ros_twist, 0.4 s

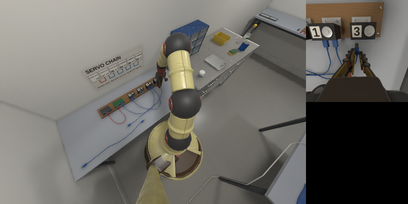R 543 -267 869, 0 0 -100, 8 -100 0, 14. Base. Camera 32 153 1728, 39 -26 -88, -55 -84 0

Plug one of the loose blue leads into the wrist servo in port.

twist: {linear: {x: 0.021, y: -0.003, z: -0.003}, angular: {x: 0.00, y: 0.00, z: -0.02}}
gripper: {position: 0.000}
cmd_vel: {linear: {x: 0.000, y: 0.000}, angular: {z: 0.000}}
